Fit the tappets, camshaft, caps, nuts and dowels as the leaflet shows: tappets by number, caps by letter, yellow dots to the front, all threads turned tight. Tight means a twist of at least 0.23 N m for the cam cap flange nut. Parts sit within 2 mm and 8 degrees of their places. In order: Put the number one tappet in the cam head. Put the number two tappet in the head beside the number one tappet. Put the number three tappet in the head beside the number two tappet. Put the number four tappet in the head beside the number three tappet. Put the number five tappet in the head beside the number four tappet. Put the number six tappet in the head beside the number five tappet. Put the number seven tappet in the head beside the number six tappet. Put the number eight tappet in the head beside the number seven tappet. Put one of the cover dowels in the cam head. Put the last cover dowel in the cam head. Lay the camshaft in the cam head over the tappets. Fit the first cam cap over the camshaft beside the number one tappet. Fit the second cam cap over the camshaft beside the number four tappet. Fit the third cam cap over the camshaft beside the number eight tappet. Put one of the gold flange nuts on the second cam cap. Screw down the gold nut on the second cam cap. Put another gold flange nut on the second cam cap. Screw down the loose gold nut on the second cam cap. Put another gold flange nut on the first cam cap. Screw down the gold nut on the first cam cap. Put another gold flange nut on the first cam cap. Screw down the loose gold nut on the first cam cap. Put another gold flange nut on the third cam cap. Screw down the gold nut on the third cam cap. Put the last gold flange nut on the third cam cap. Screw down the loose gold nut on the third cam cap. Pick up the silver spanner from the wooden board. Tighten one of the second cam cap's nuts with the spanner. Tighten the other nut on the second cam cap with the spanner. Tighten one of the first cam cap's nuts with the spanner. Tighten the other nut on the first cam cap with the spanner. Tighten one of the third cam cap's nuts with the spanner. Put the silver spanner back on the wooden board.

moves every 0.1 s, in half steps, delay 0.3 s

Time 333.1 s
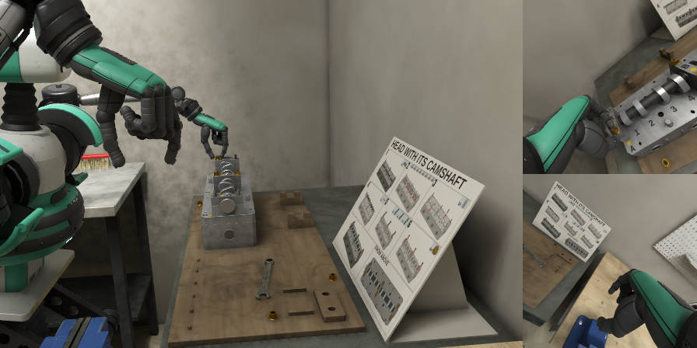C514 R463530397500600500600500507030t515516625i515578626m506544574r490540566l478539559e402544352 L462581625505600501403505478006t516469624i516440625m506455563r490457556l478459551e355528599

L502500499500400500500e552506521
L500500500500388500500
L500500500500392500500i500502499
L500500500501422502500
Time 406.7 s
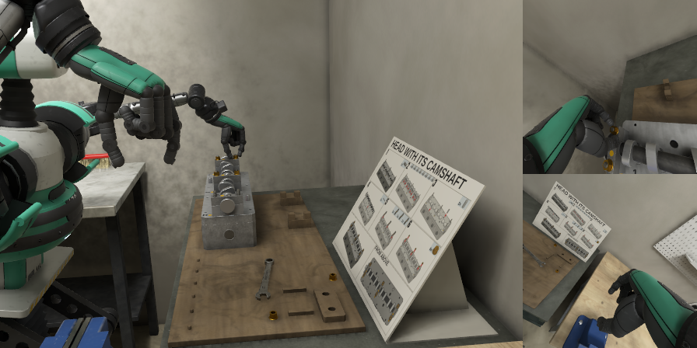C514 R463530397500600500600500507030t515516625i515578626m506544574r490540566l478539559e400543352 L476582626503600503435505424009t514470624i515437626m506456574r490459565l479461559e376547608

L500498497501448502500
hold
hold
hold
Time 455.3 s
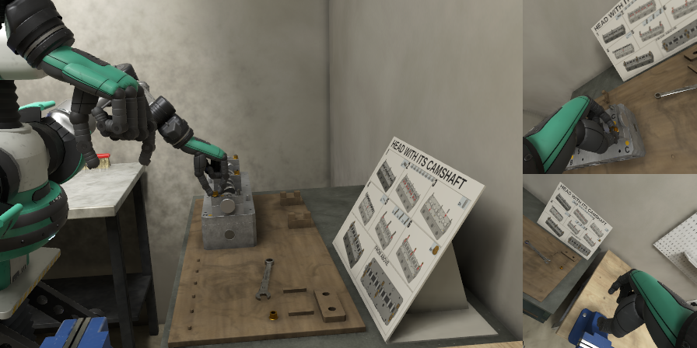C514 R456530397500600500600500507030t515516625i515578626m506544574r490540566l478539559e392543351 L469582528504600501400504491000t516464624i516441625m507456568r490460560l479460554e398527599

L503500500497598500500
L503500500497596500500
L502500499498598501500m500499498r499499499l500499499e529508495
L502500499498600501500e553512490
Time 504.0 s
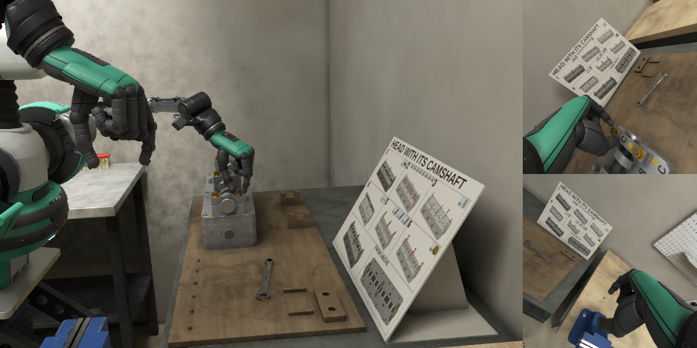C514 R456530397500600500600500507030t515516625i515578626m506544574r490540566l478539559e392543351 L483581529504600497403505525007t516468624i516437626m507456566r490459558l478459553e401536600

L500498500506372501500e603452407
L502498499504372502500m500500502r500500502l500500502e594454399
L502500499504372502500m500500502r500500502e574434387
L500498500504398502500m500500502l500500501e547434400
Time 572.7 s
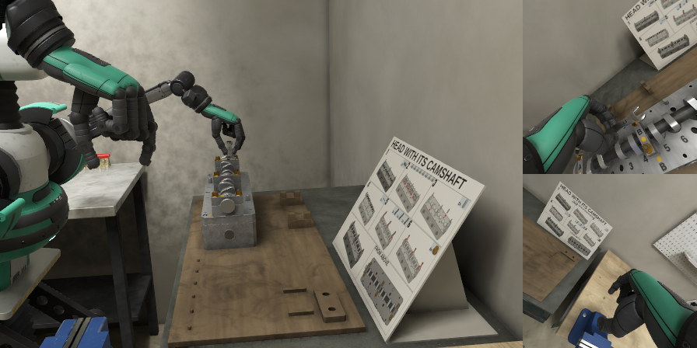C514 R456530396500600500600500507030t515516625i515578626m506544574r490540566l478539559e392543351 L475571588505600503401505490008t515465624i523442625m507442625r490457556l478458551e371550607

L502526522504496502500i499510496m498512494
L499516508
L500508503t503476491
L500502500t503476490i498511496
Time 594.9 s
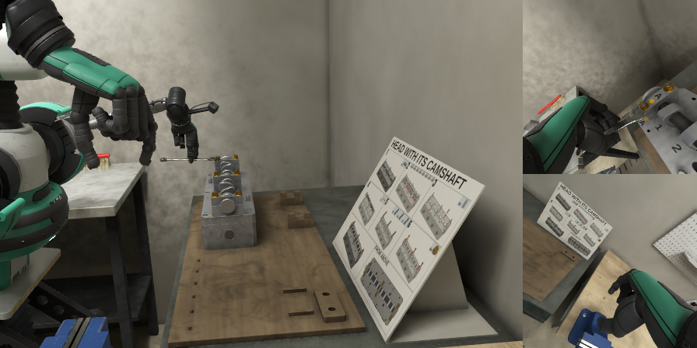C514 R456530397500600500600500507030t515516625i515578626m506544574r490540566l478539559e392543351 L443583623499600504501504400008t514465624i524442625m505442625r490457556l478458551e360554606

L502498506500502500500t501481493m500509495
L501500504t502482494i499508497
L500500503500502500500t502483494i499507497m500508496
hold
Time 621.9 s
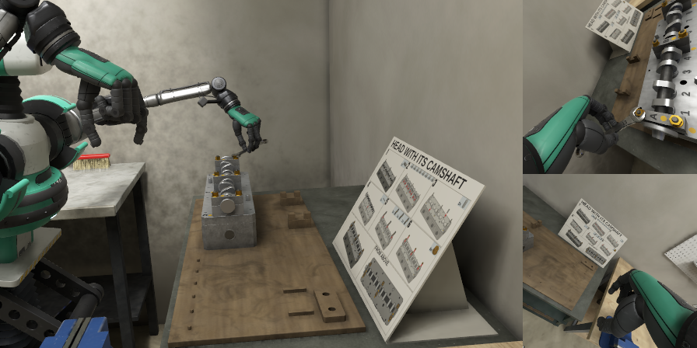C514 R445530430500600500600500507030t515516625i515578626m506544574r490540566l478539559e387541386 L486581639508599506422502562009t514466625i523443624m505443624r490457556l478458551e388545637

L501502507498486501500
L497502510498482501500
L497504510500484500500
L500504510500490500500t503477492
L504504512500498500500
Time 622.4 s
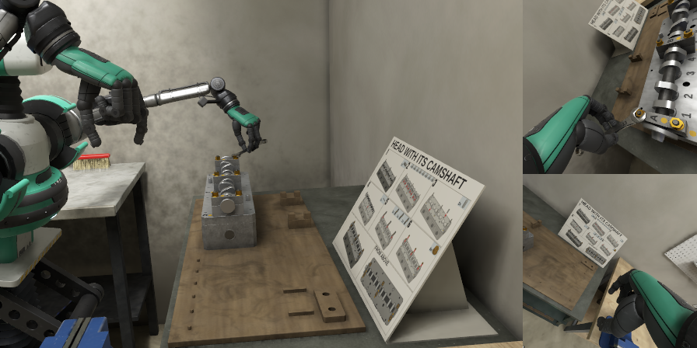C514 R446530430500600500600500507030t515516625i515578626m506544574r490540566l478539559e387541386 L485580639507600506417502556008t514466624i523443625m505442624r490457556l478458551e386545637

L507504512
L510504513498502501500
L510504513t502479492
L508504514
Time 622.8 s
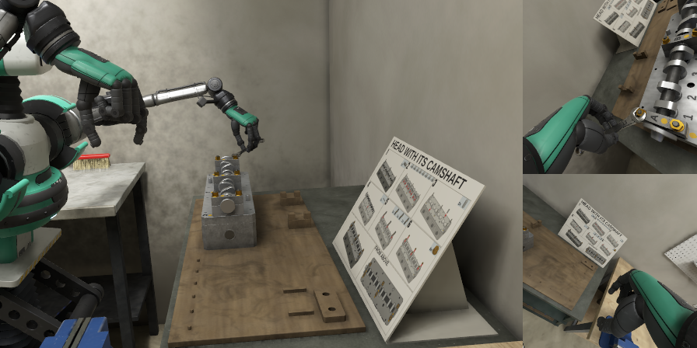C514 R445530430500600500600500507030t515516625i515578626m506544574r490540566l478539559e387541386 L485581640507600507415502553008t514465625i523442625m505442624r490457556l478458551e385546638

L508504514
L508500514
L507490509
L504478502500498500500
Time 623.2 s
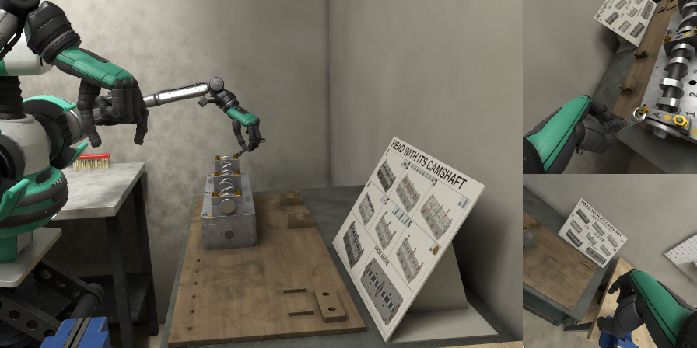C514 R446530430500600500600500507030t515516625i515578626m506544574r490540566l478539559e387541386 L486581642507600506416503554008t514465625i523442625m505442624r490457556l478458551e386546637

L497470487500492500500
L491470469500484500500t503480493i499508497m500509496
L484478444501476502500
L478488423501468502500
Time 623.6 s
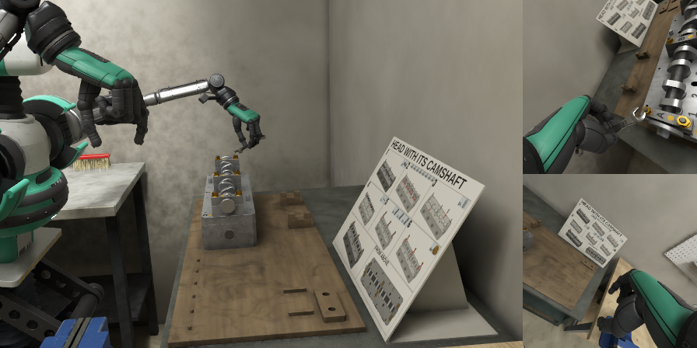C514 R446530430500600500600500507030t515516625i515578626m506544574r490540566l478539559e387541386 L485576641507600506414503552008t514465625i523442625m505442624r490457556l478458551e386545637

L476498410498464501500
L474502404497460500500
L473504400498460501500t502480493
L471504398498458501500
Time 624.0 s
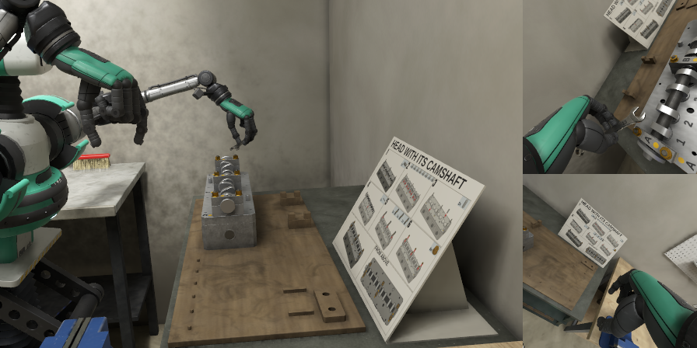C514 R446530430500600500600500507030t515516625i515578626m506544574r490540566l478539559e387541386 L481573627505600508406502533009t514465625i523442625m505442625r490457556l478458551e377545640

L473506400498458501500
Re463514491 L471506401498458501500e526480495
L473506400498460501500e545472490
L473504400498458501500e563466484
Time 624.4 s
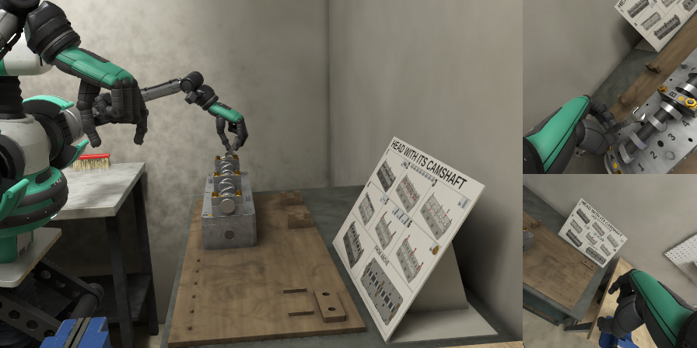C514 R446530430500600500600500507030t515516625i515578626m506544574r490540566l478539559e387541386 L474573606503600509400503505009t514465625i523442625m505442625r490457556l478458551e374546640

L473506400498458501500
L471506401498458501500
L471508401500458503500
L471510401500458503500e619450435
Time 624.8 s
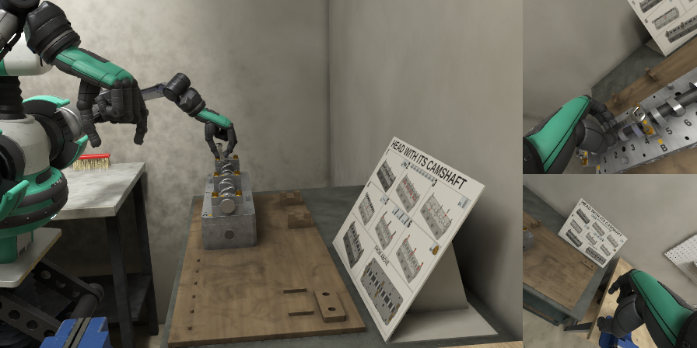C514 R446530430500600500600500507030t515516625i515578626m506544574r490540566l478539559e387541386 L467573585501600509403503476009t514465625i523442625m505442625r490457556l478458551e383541638

L473512400500460503500e620442420
L473512400500460503500e612424403
L472516402500460503500e600412387
L474516411498462501500e579408380
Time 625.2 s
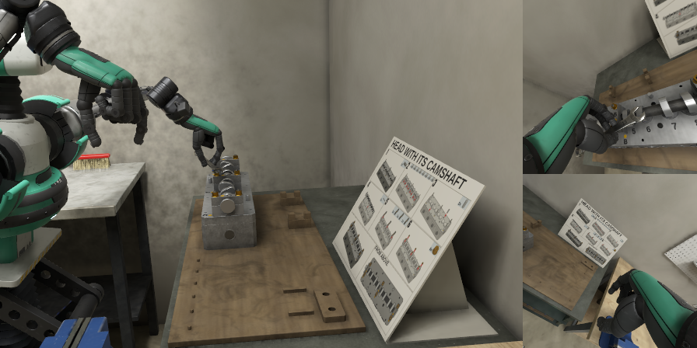C514 R446530430500600500600500507030t515516625i515578626m506544574r490540566l478539559e387541386 L459575562497600508416502446009t514465625i523442625m505442625r490457556l478458551e401534628

L480520429498468501500e560422388
L486520450498476501500e542440404
L494518472498486501500e528458428
L499516488e518474448
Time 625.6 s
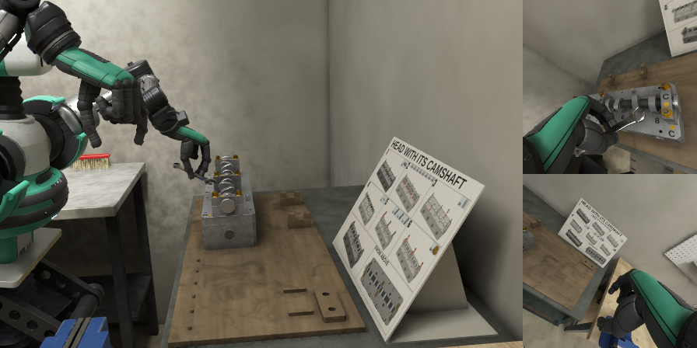C514 R446530430500600500600500507030t515516625i515578626m506544574r490540566l478539559e387541386 L454578545495600507431502427009t514465625i523442625m505442625r490457556l478458551e415519610

Le508474461
L502508503
Le503472465
hold
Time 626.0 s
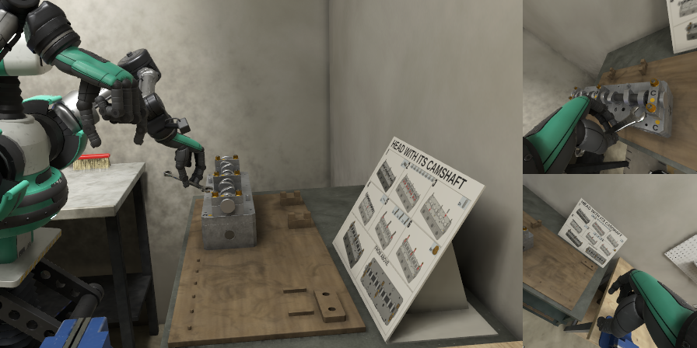C514 R446530430500600500600500507030t515516625i515578626m506544574r490540566l478539559e387541386 L453580542494600507434501425009t514465625i523442625m505442625r490457556l478458551e417515604

hold
hold
hold
hold
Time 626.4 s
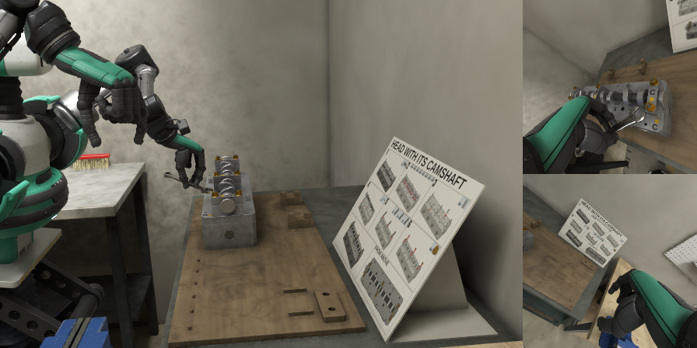C514 R446530430500600500600500507030t515516625i515578626m506544574r490540566l478539559e387541386 L453580542494600506434501425009t514465625i523442625m505442625r490457556l478458551e416513603

hold
L504500505
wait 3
L505506496501500502500
L507508492504502502500
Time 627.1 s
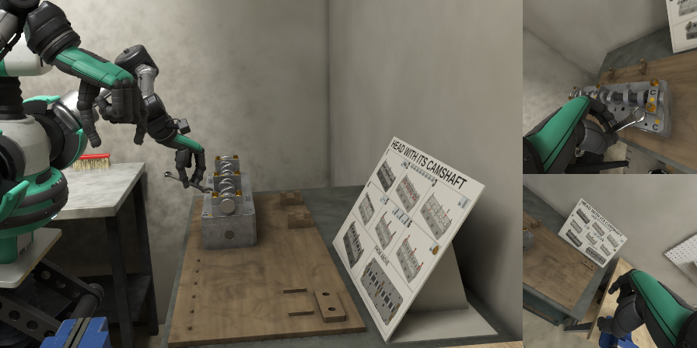C514 R446530430500600500600500507030t515516625i515578626m506544574r490540566l478539559e387541386 L453580543494600506434501425009t514465625i523442625m505442625r490457556l478458551e416513604

L508508491
L509504495e512482460
L508502501
L506502505
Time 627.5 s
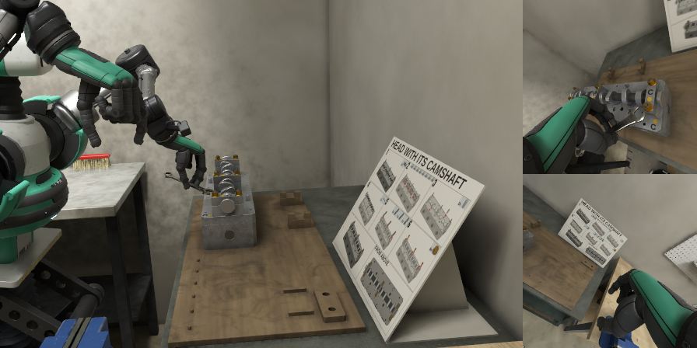C514 R446530430500600500600500507030t515516625i515578626m506544574r490540566l478539559e387541386 L453581541493599508433502425009t514465625i523442625m505442625r490457556l478458551e417513601

L508504507
L508502507498502501500
L508502507
L505502506500502500500
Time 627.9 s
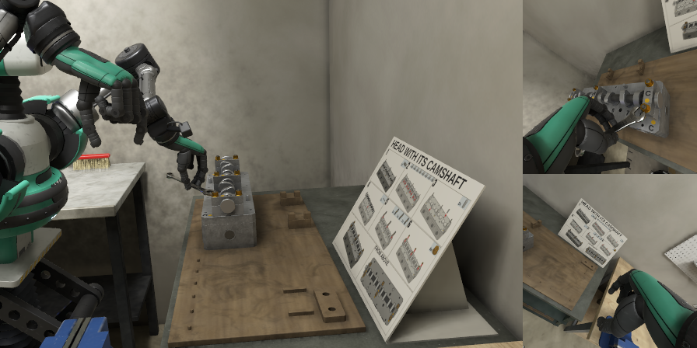C514 R445530430500600500600500507030t515516625i515578626m506544574r490540566l478539559e387541386 L454581541494599508433502425009t514465625i523442625m505442625r490457556l478458551e417512601

hold
hold
L505502504
hold
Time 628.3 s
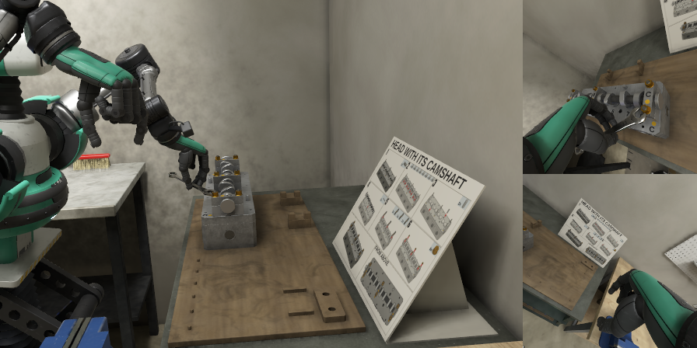C514 R446530430500600500600500507030t515516625i515578626m506544574r490540566l478539559e387541386 L455581541493599508432502426009t514465625i523442625m505442625r490457556l478458551e417512601

hold
hold
L508502507500512500500
L513502510500522500500
L515502513500528500500
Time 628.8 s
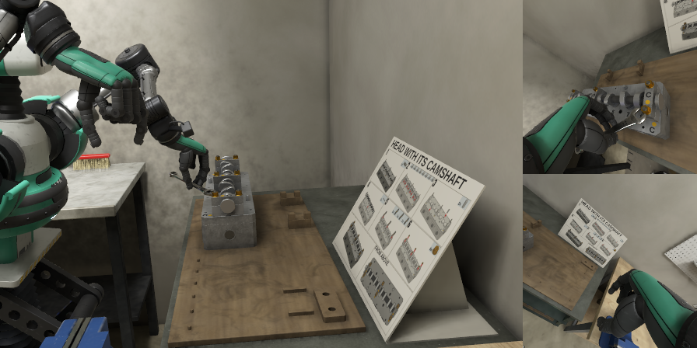C514 R446530430500600500600500507030t515516625i515578626m506544574r490540566l478539559e387541386 L455581541493599508432502426009t513465625i523442625m505441625r490457556l478458551e417512601

L517502515500528500500
L517502515500528500500
L517502512497528500500
L517504509497526500500
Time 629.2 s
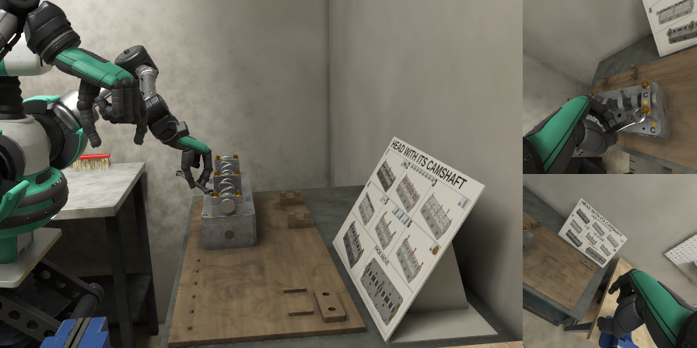C514 R446530430500600500600500507030t515516625i515578626m506544574r490540566l478539559e387541386 L458581543495599510419502441009t513465625i523442625m505441625r490457556l478458551e415513606

L517504509500524500500
L513504507500518500500
L509502505500514500500e503486485
L507502502500508500500e507482479
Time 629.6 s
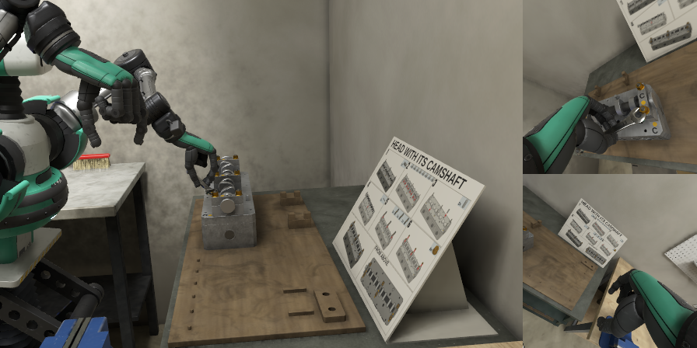C514 R446530430500600500600500507030t515516625i515578626m506544574r490540566l478539559e387541386 L461581545497599510410502457009t513465625i523442625m505441625r490457556l478458551e412516612

L505502504500504500500
L504502502500502500500
hold
hold
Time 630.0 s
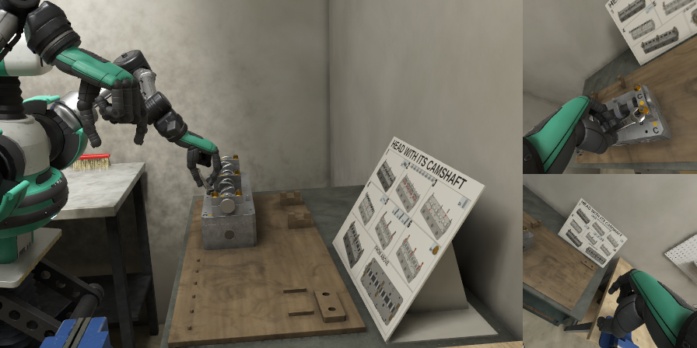C514 R446530430500600500600500507030t515516625i515578626m506544574r490540566l478539559e387541386 L462581545498599510408502462009t513465625i523442625m505442625r490457556l478458551e411516613

hold
L507504502498504501500
L508504501500506500500
L511502501500512500500
L511502504500516500500
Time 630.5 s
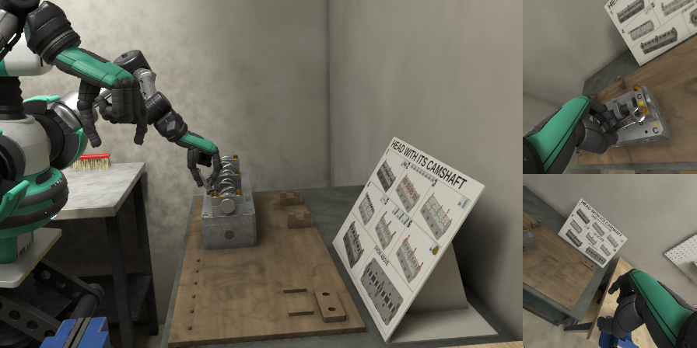C514 R446530430500600500600500507030t515516625i515578626m506544574r490540566l478539559e387541386 L462581545498599510407502462009t513465625i523442625m505442625r490457556l478458551e410516613

L515502506498520501500
L515502506500520500500
L512502506499516498500
L508504504499510498500
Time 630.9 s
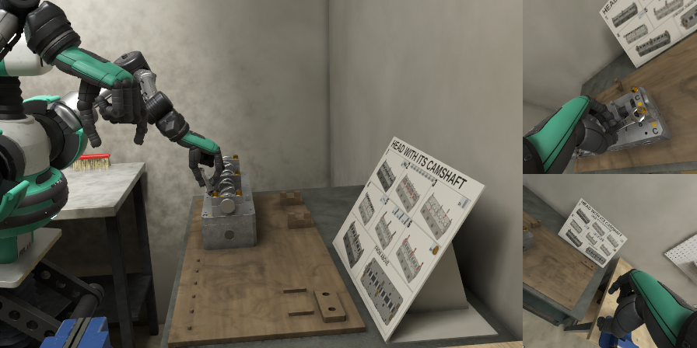C514 R446530430500600500600500507030t515516625i515578626m506544574r490540566l478539559e387541386 L463581545499599510404502471009t514465625i523442625m505442625r490457556l478458551e409518615

hold
hold
hold
hold
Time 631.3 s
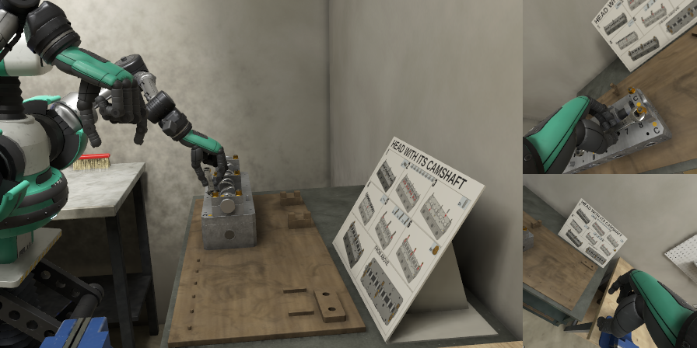C514 R446530430500600500600500507030t515516625i515578626m506544574r490540566l478539559e387541386 L465581545500599510402502480009t513465625i523442625m505442625r490457556l478458551e408519617

L498502501500492500500
L496502501500486500500
L497502500500488500500
L503502498
L511502501500510500500e510482477
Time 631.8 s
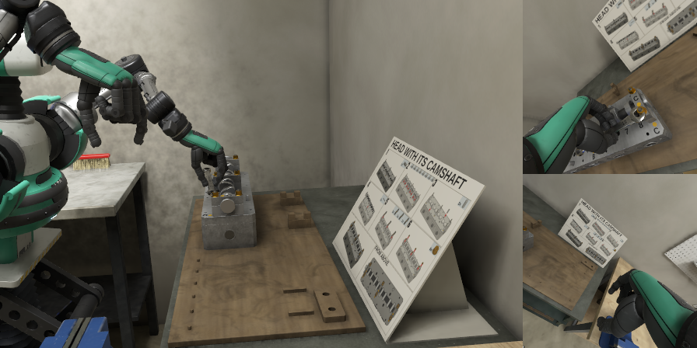C514 R446530430500600500600500507030t515516625i515578626m506544574r490540566l478539559e387541386 L464581545500599510403502476009t514465625i523442625m505442625r490457556l478458551e409518616

L518502507501524502500
L522502508500532500500
L523502507498532501500
L522502506498532501500
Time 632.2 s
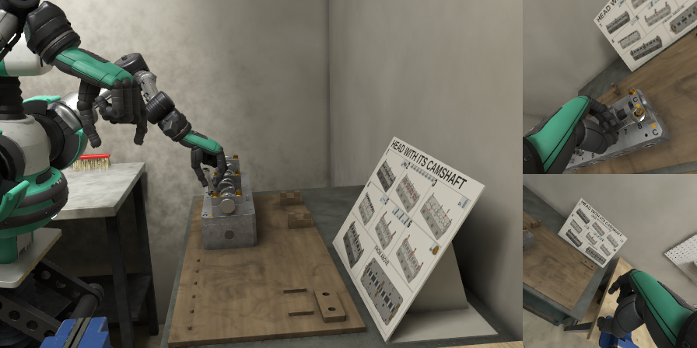C514 R446530430500600500600500507030t515516625i515578626m506544574r490540566l478539559e387541386 L465581544500599511402502481009t514465625i523442625m505442625r490457556l478458551e408518617

L522502506500532500500
L522502503499532498500
L524502502499530498500
L524502502500530500500e505492494
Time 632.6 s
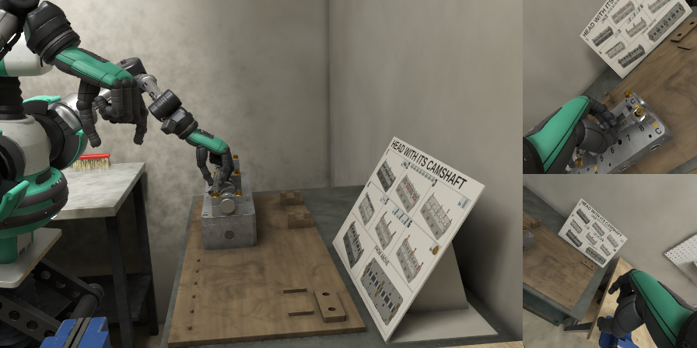C514 R445530430500600500600500507030t515516625i515578626m506544574r490540566l478539559e387541386 L469581545502599510400502504009t514465625i523442625m505442625r490457556l478458551e406522621

L523504500500530500500e509490488
L516502501500520500500t503480493m500508497
hold
L507502502
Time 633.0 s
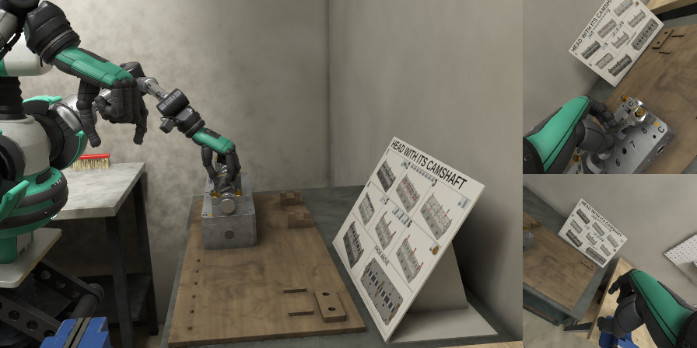C514 R445530430500600500600500507030t515516625i515578626m506544574r490540566l478539559e387541386 L473581544504599510403502525009t514466625i523442625m505442625r490457556l478458551e405524623

hold
Lt502481493i499507497
Lt502482493m500507496
L507502502498502501500t502482494i499506498
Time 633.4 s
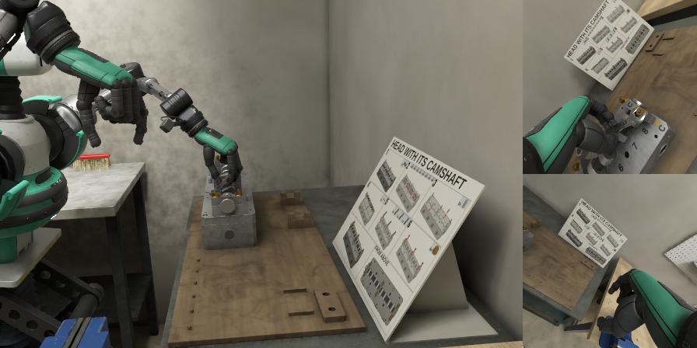C514 R445530430500600500600500507030t515516625i515578626m506544574r490540566l478539559e387541386 L473581544505599510404502528009t514466625i523442625m506442625r490457556l478458551e404524623

L513502500498514501500t502481493i499507498
L517502499499524498500t503477491i499508497m500508496
L516502498499520498500t503476491
hold
hold
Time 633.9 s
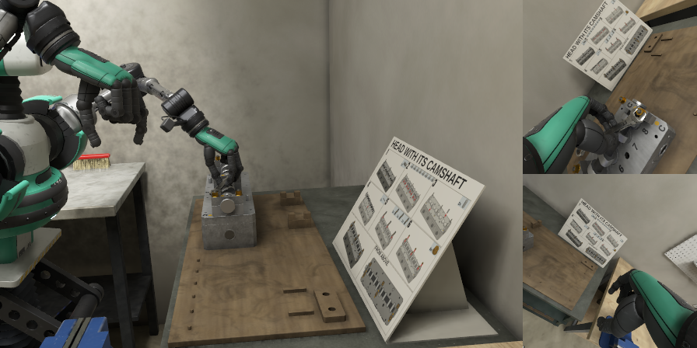C514 R445530430500600500600500507030t515516625i515578626m506544574r490540566l478539559e387541386 L475581544506599509407502536009t514466625i523443625m506442624r490457556l478458551e404525624

hold
L502502503500494500500
L498502504500490500500
L494502505500486500500
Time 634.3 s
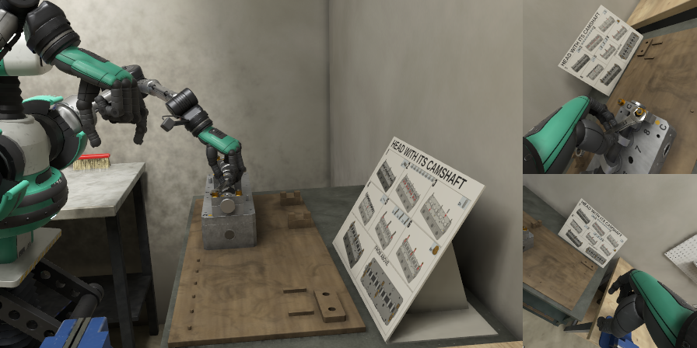C514 R445530430500600500600500507030t515516625i515578626m506544574r490540566l478539559e387541386 L475581544506599508408502540008t514466625i523443624m506443624r490457556l478458551e404526624

L492504506498488501500
L496504508
L502502509
L505502509500502500500
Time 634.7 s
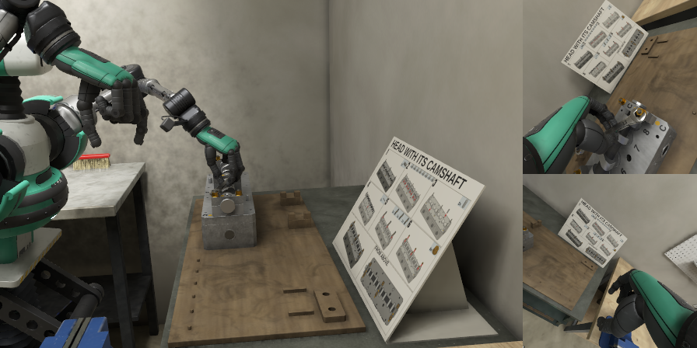C514 R446530430500600500600500507030t515516625i515578626m506544574r490540566l478539559e387541386 L474581544506599509405502533008t514465624i523442625m507441625r490457556l478458551e404526624

L505502509
L504502512t503478491i498510496m499510495
L504502512
L504502512
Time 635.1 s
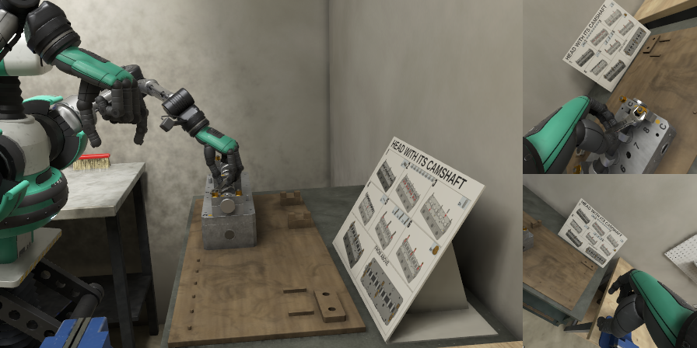C514 R446530430500600500600500507030t515516625i515578626m506544574r490540566l478539559e387541386 L474581545506599509406503533008t514465624i523442625m507441625r490457556l478458551e403526625

L504500512
L509494511498496501500t503476491i498511496m499511495
L516490511496492501500
L529492515491482502500e517478479
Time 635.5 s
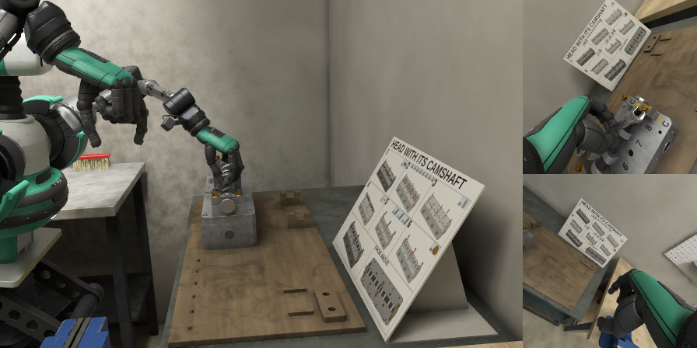C514 R446530430500600500600500507030t515516625i515578626m506544574r490540566l478539559e387541386 L474581547506599508405502533008t514465624i523442625m506441625r490457556l478458551e402527626

L540498519487476500500e520480477
L546508520487474500500
L542516518489478499500t503478491i499511496
L527520512492484499500
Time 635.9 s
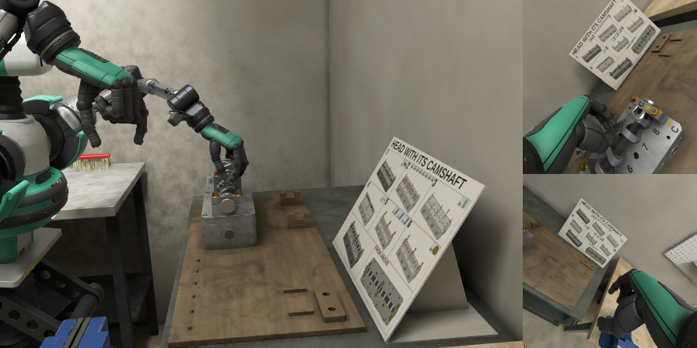C514 R446530430500600500600500507030t515516625i515578626m506544574r490540566l478539559e387541386 L479579550504600504402503522008t514465624i522441625m506442625r490457556l478458551e402526625

L513516507
L505510504
hold
Lt502479492
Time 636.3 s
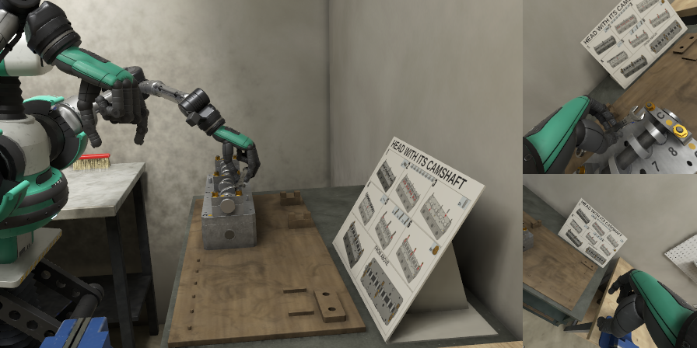C514 R446530430500600500600500507030t515516625i515578626m506544574r490540566l478539559e387541386 L485582551504600498401505510008t514465624i523441625m506442625r490457556l478458551e404527624

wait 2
L499506496500502500500
L495508491502504499500
L496508488503504500500
L499504493
